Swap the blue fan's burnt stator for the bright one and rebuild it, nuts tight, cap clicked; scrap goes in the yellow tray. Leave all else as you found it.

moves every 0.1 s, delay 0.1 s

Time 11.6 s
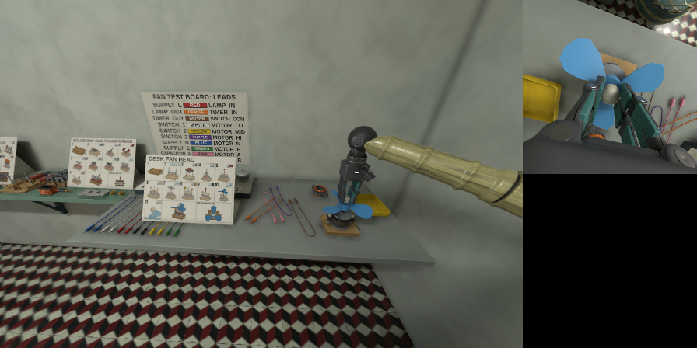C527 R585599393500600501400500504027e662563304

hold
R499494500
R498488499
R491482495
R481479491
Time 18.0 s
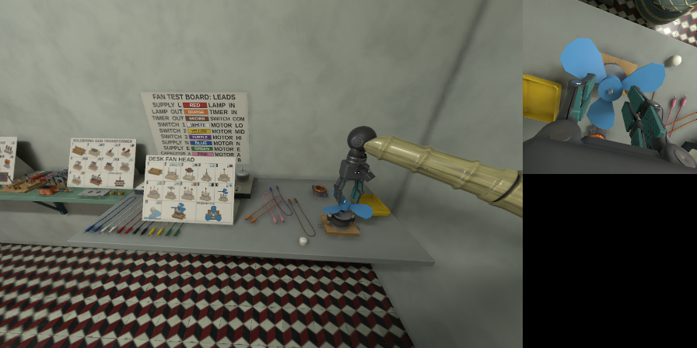C527 R585599393500600501400500504056e662563304

R499510498
R500507499
R500503500
hold
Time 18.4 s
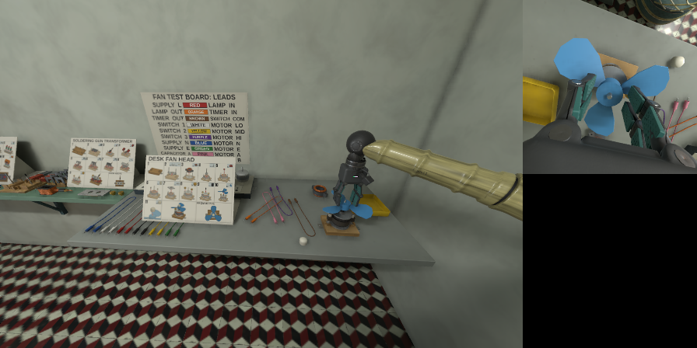C527 R585603392500600501400500504056e663564303

R499499500500500500460
R499499500500500500460
R499500500500500500460
R499500500500500500460
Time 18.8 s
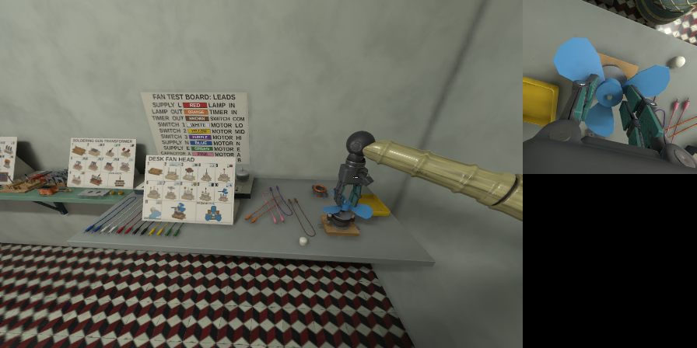C527 R585603392500600501400500504041e663564303

hold
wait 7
R500500499
hold
hold
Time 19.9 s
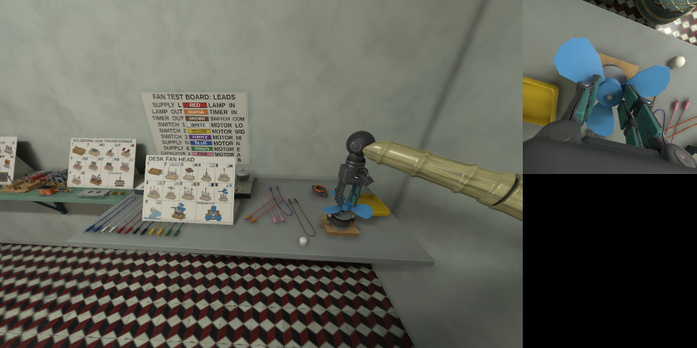C527 R585603392500600501400500504040e663564303

hold
R499494500
R499485500
R499474500
R501469499500501500500
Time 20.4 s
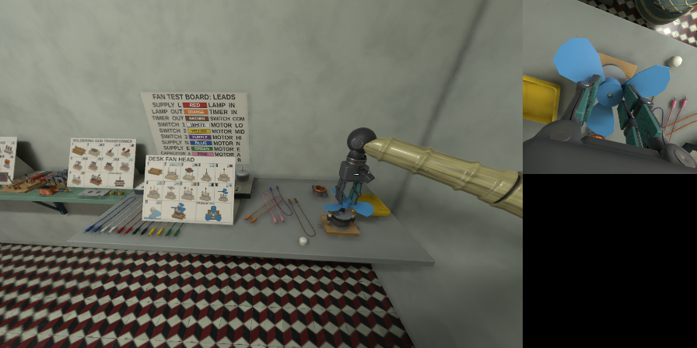C527 R585597392500600500400500504040e662561303

R508472499500505500500
R518479498500510500500e505498492
R532489497500516500500
R544497497500521500500
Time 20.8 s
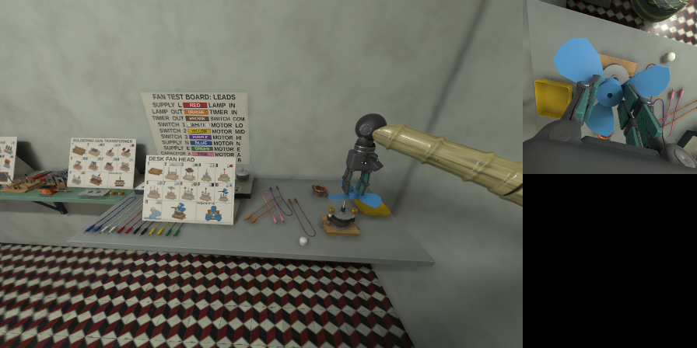C527 R593589391500600501402500519040e664560300

R548503496500523500500
R549509496500523500500
R548515496500523499500
R547519496500523499500e514514477
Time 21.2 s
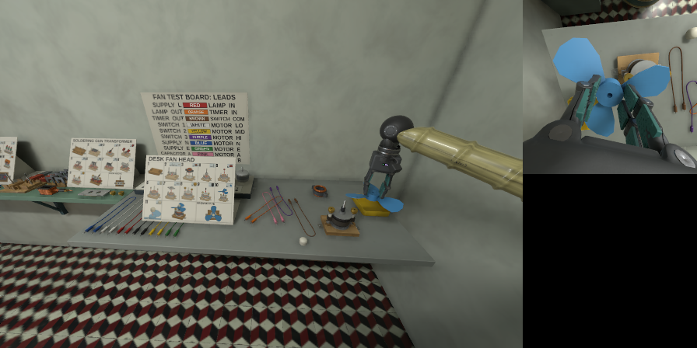C527 R614592390499600501414499551040e671563289

R543524497500523500500
R538530498500523500500
R526538498500523499500
R515543498500523499500
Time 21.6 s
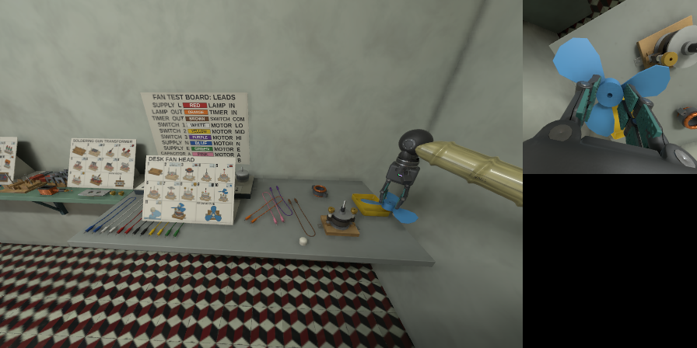C527 R629603389499600500433499574040e675568282

R506543499500518499500
R501539500501513500500
R499533500501507500500
R499526499
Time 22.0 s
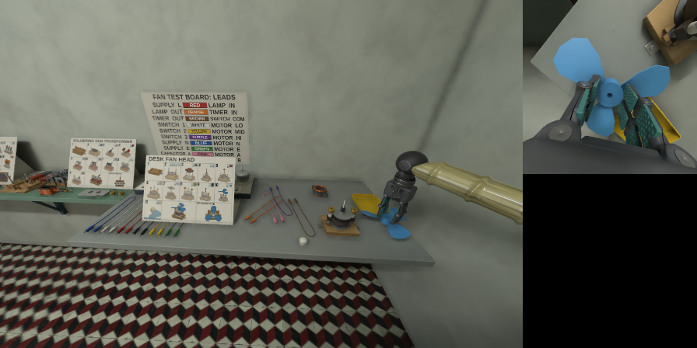C527 R632623389500600501454499589040e677573278

R499521499e501508499
R499515500500500500500e501508499
R499510500
R499505500
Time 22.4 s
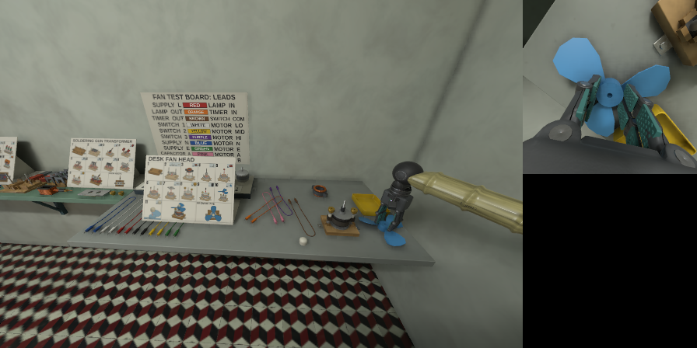C527 R632630389500600501454499589040e677576278

hold
hold
R500500500
hold
hold
hold
R499499500
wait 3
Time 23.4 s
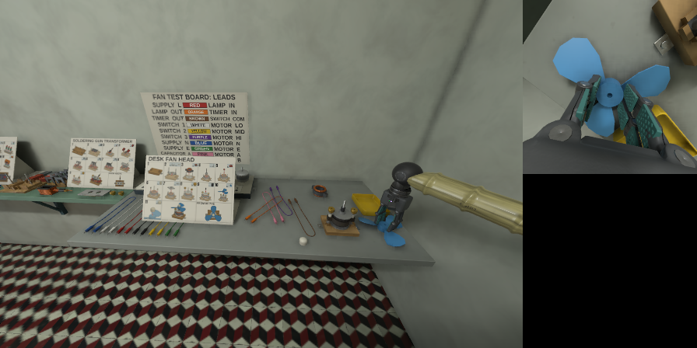C527 R632630389500600501454499589040e677576278

hold
R500499500500500500516
hold
hold
R499500499
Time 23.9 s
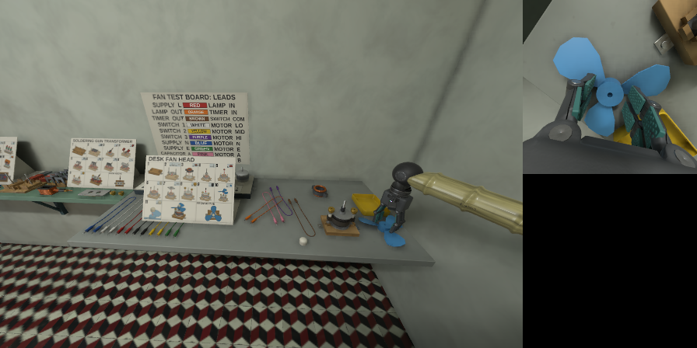C527 R632630389500600501454499589056e677576278

R499496499
R498489500
R495477500500501500472
R490466500500504500500
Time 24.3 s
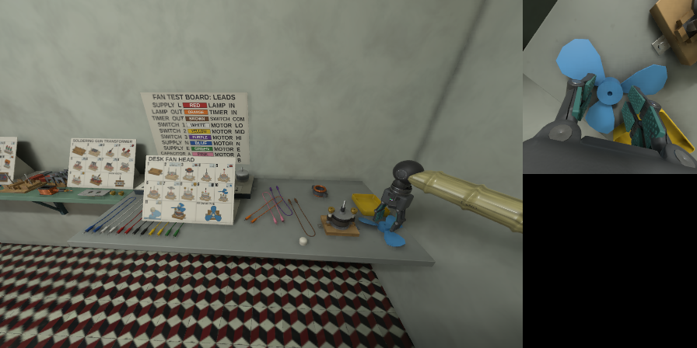C527 R631625389500600501455499589054e677574279

R481458501500508500500
R470457502500512500500
R462460503500514500500
R457464503500514500500e487486524
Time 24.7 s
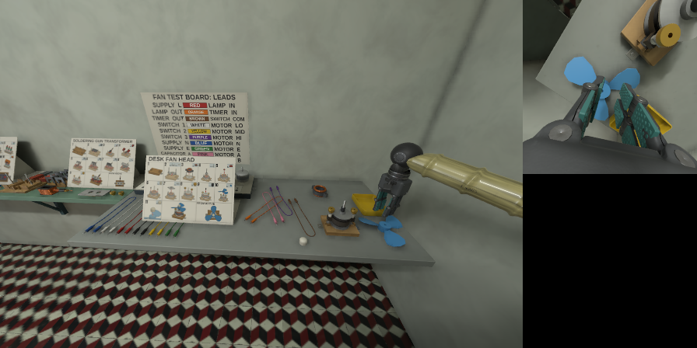C527 R620608390500600501469499595028e674568284

R454467503499514500500e485487527
R451471504499515500500
R449477504500515500500
R450484503500514500500
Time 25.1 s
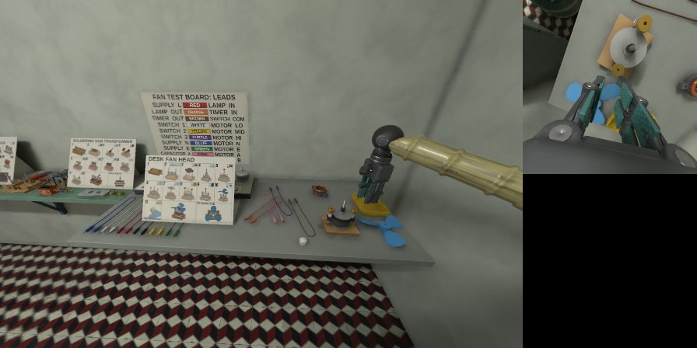C527 R602597391500600501488499599028e669563293

R457494503500512500500
R468508503500510500500
R481519501500506501500
R492527500e501513503
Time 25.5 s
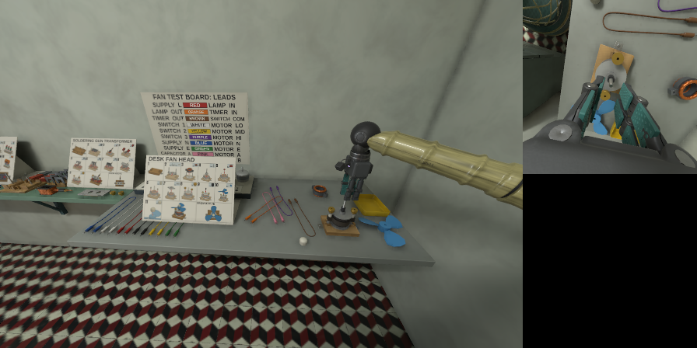C527 R585598392500600501506499600028e662559303

R498525500
R500517500500500500500
R500507500
hold
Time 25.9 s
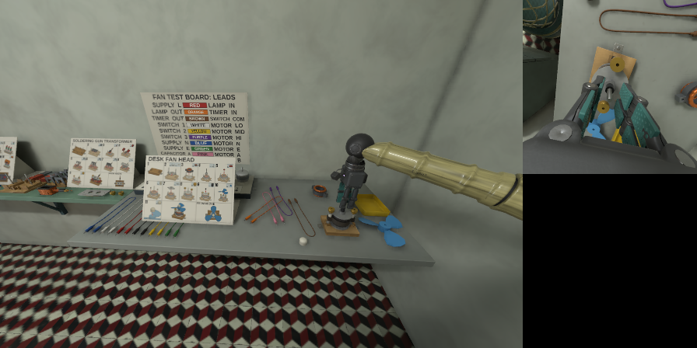C527 R585606392500600500506500600028e663563303

hold
hold
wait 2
R500503499
R500507499
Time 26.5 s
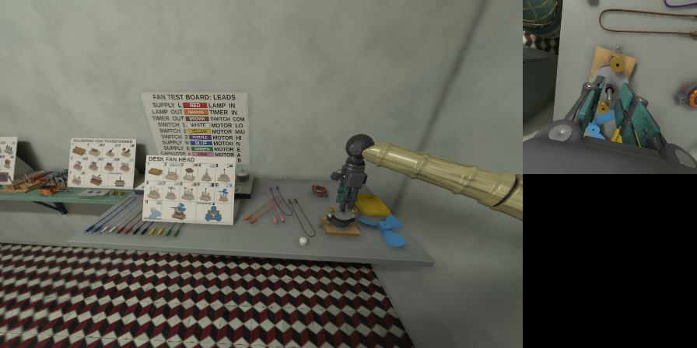C527 R585606392500600501506499600028e663563303

R500512499
R500513500
R499511500
R499507500
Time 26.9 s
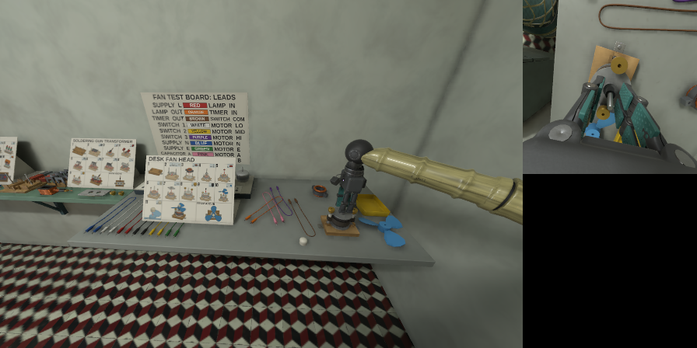C527 R585611392500600500506500600028e663564302

hold
hold
R499499499500500500480
hold
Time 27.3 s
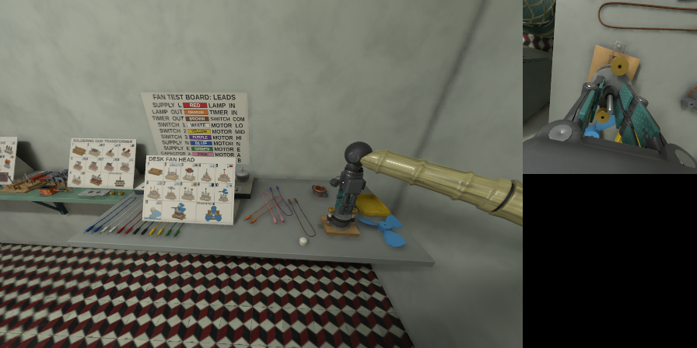C527 R585612392500600500506500600022e663565302

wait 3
R500500500500500500497
R500500500500500500497
R499500500500500500497
R499500500500500500497
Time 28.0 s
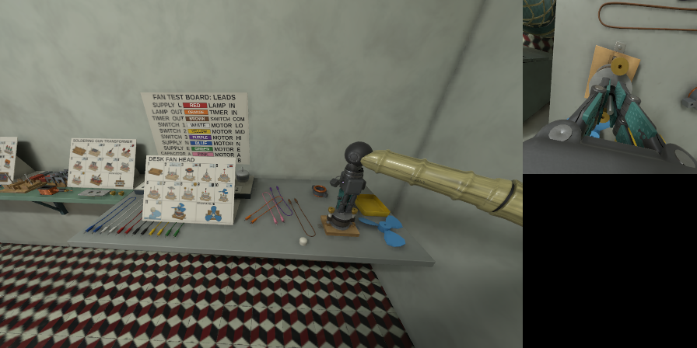C527 R585612392500600501506499600011e663565302

R499499500500500500497
R500495500500500500497
R500488500500500500497
R499479499500500500497
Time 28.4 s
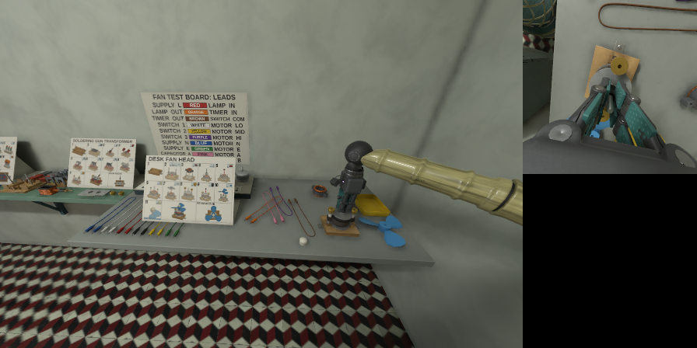C527 R585610392500600501506499600011e663564302

R499473499500500500497
R499470500500500500497
R500470499500502500497e498491500
R501477492500509500497e501494496
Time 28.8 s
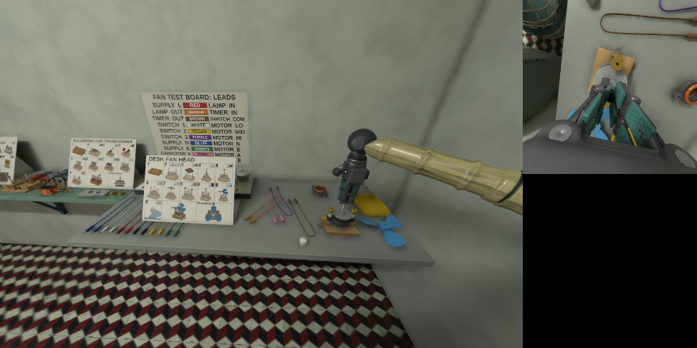C527 R585598392500600501507499600011e662560302

R501487484500519500497e506497490
R503501473500530500504e512503482
R504514465499539500500
R505526463499543500500
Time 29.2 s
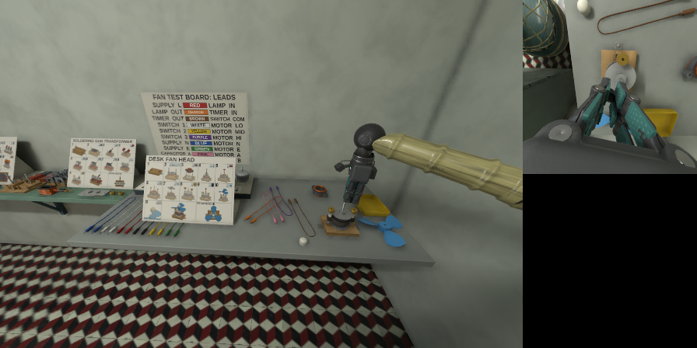C527 R587598382500600501547499588011e667560295

R504534465499544500500
R503540470500544500500
R502543475500544500500e513518480
R502545481499544501500
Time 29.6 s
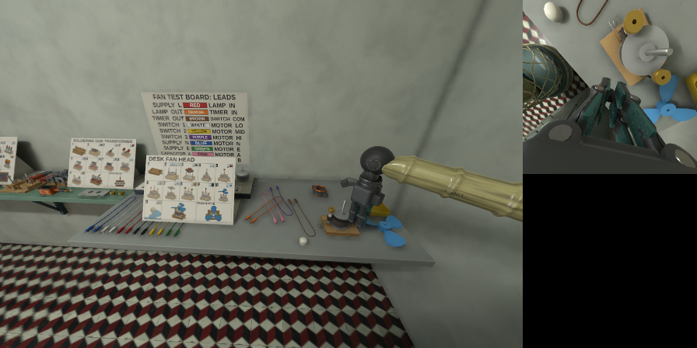C527 R588612370500600501587499549011e672564287

R501544487499543501500
R500538493500535500500
R500530497501525499500
R500520498500513500500
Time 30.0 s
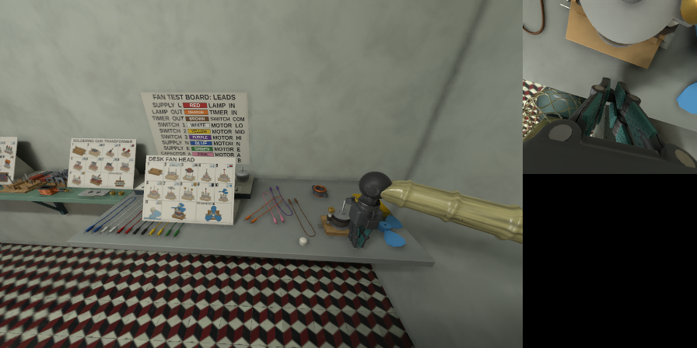C527 R589631365500600501600500491011e675571282

R499513499
R499507500500501500500
R499504500
hold
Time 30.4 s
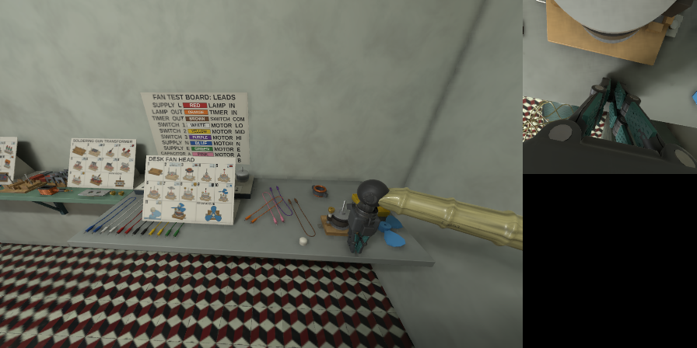C527 R588635365500600500599500486011e675572283

R500501500
hold
hold
R499500500
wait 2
R500500500
R500500500500500500517
hold
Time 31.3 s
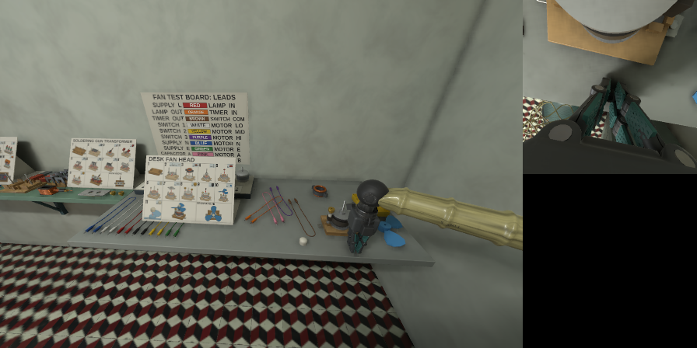C527 R588635365500600500599500486012e675572283

hold
hold
R499498500
R500496500
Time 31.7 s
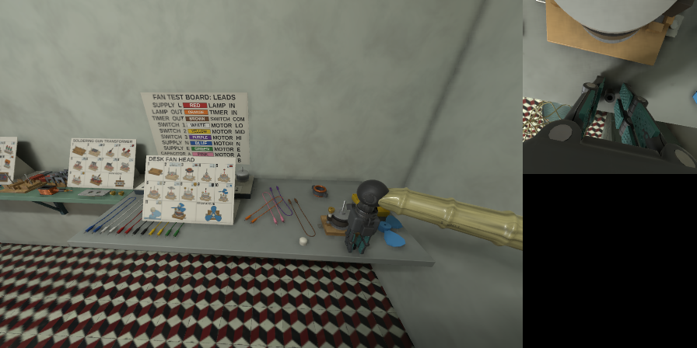C527 R588635365500600500599500486028e675572283

R500491500
R500485500
R499477501500503500504
R500468503500512500500
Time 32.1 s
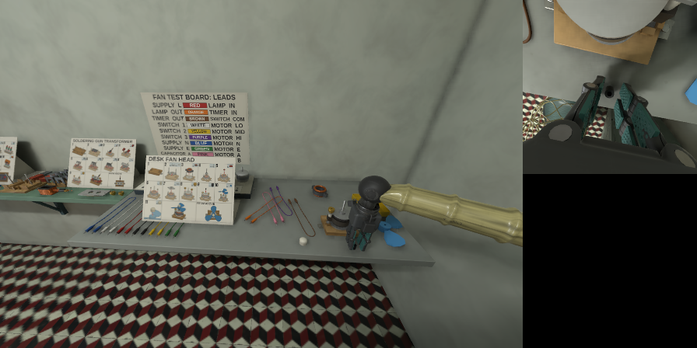C527 R589630365500600501599500486028e675571282

R502460509500522500500
R505457517500533500500
R507459527500541500500e492485513
R510466536500544500500e489488519
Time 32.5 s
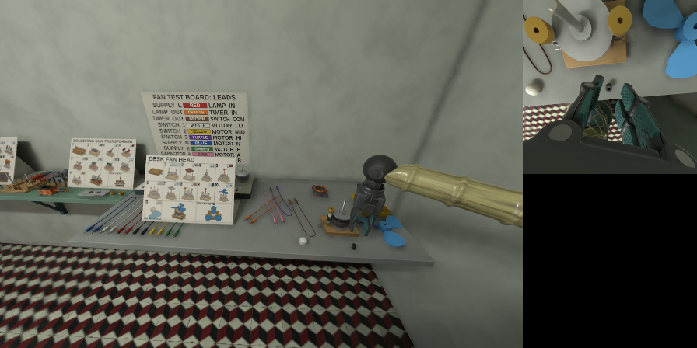C527 R591611372499600501582501443032e673563285

R511476539499545500500
R511487538500545500500
R509497533500544499500
R506505523500544499500
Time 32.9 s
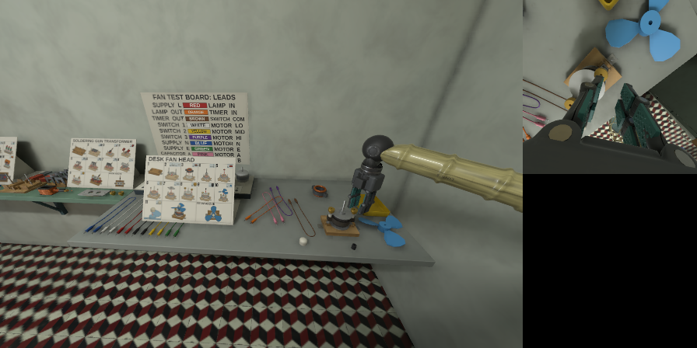C527 R595604386499600500536501407032e669560291

R503509514501541499500e496501507
R502508506501532499500
R501505501501521500500
R499501500501510500500
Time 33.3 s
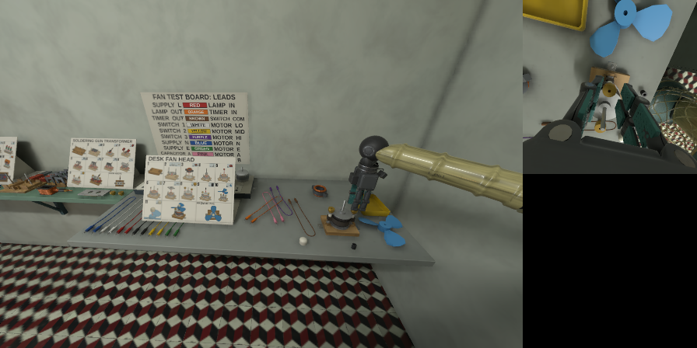C527 R597607392500600500483500401032e667559295

R499500499500503500500
hold
hold
hold
hold
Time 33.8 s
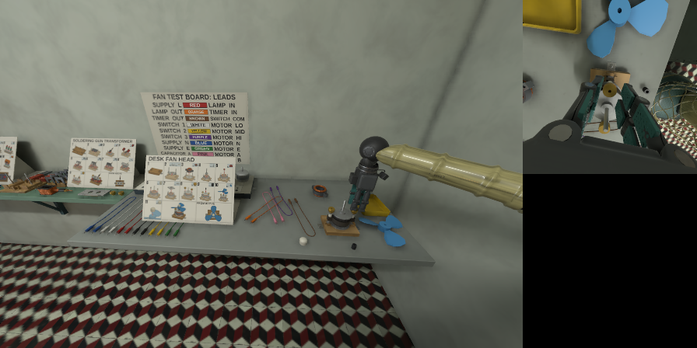C527 R597607392500600501478501402032e667558295

R499500500
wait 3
R499505500
R498511500
R498512500
R499508500
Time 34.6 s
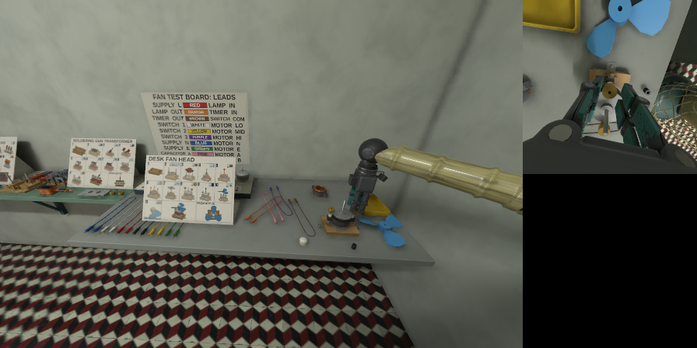C527 R596610392500600501478500402032e667559295

hold
hold
R500500500500500500484
hold
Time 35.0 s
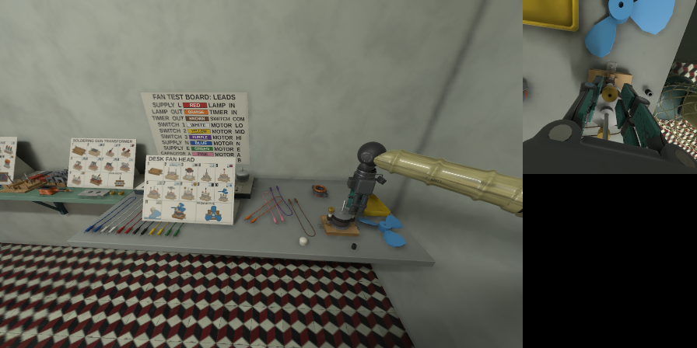C527 R596612392500600501478501402032e667560295

hold
R499499499
hold
R499499499500500500492
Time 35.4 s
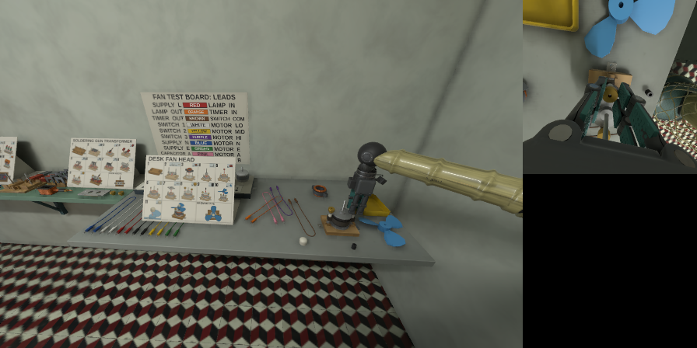C527 R596612392500600501478501402022e667560295

hold
hold
R499499500500478499500
R499499500500457499500
R499499500500448500500e500505502
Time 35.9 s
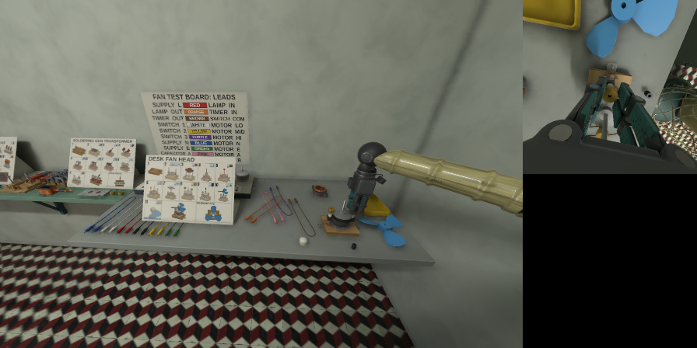C527 R596612392500600500500500400022e667560295

R499499500500448500500
R500499499500448500500
R500499499500448500500
R500499500500448500500e501505500
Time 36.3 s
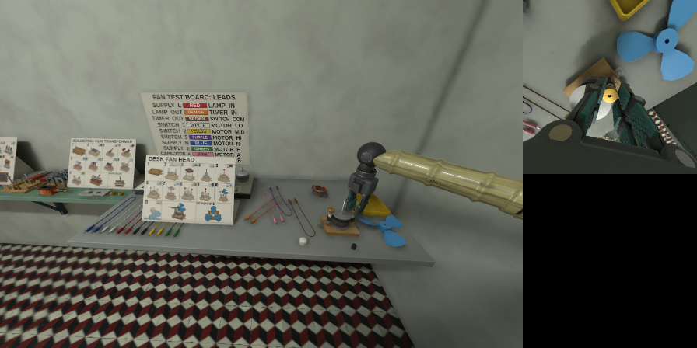C527 R596613392500600501570500428022e667561295

R500499500500447500500
R500499500500447500500
R500499499500448500500
R500499499500448500500e501505500
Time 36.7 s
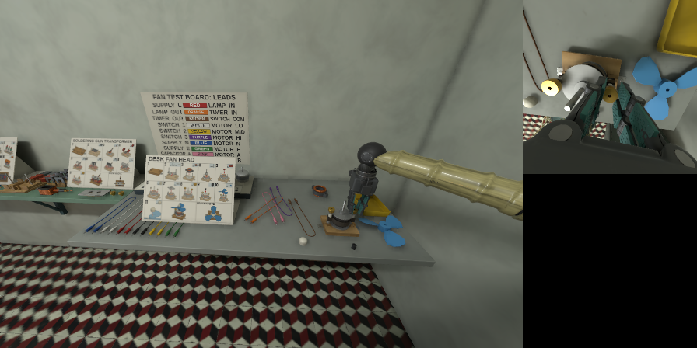C527 R596612392500600501599500489022e667563295

R500499500500448500500
R500499500500448500500
R500499500500448500500
R500499500500448500500e500504501
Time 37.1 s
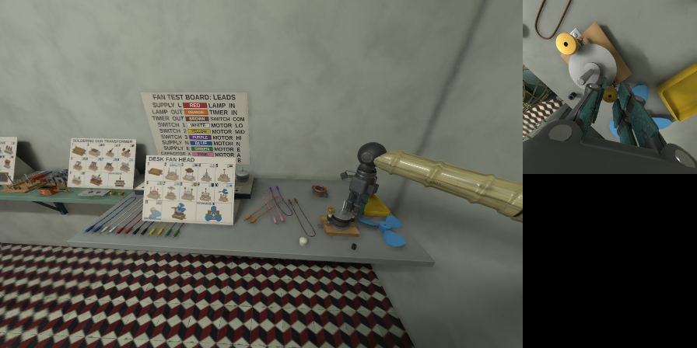C527 R597613392500600501573500569022e668564296

R500499500500447500500
R500498500500447500500
R500498500500448500500
R500499500500448500500e501505500
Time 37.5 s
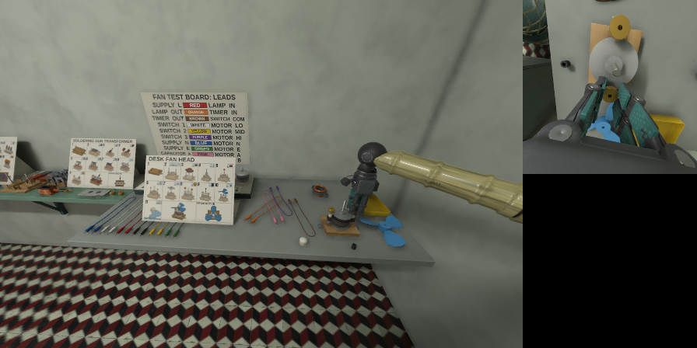C527 R597612392500600501512499599022e668565296

R500499500500448500500
R500499500500448500500
R500499500500448500500
R500499500500448500500
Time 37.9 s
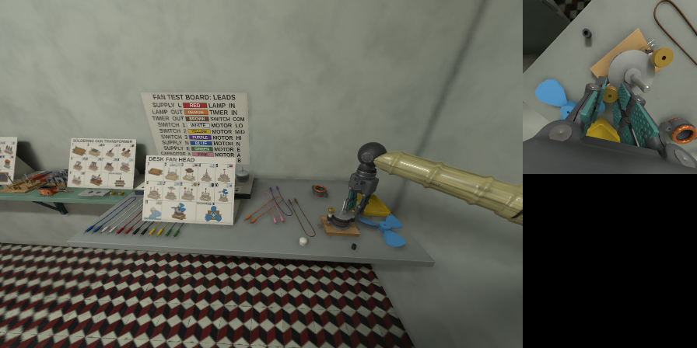C527 R597612392500600500440499580022e668566296

R500499500501447500500e500505501
R500499500501447500500
R500499500500448500500
R500499500500448500500
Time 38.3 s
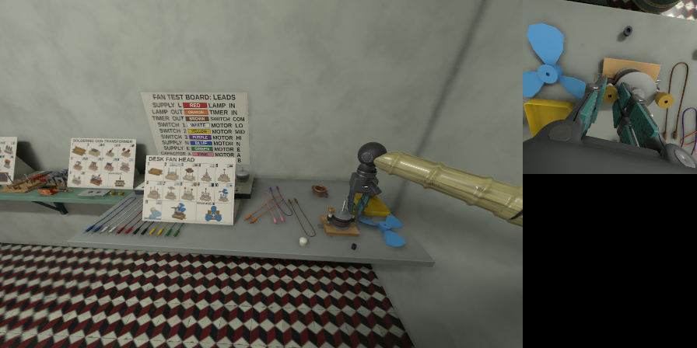C527 R597612392500600500400500504022e668568296

R500499500501457500500
R500499500501478500500
R500499500500494500500
hold
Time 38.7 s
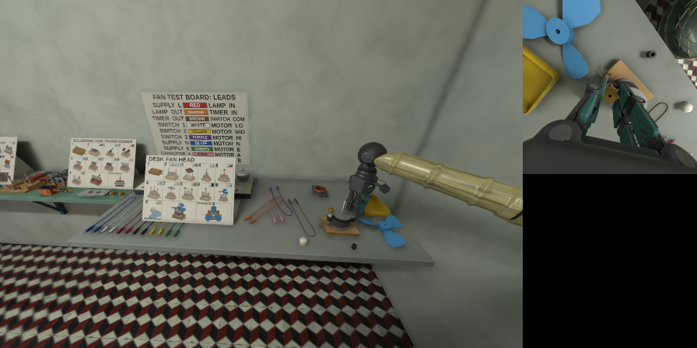C527 R597612392500600501410500457022e668568296

hold
R500499500500522500510e499502502
R500499500500544500500
R500499500500552500500
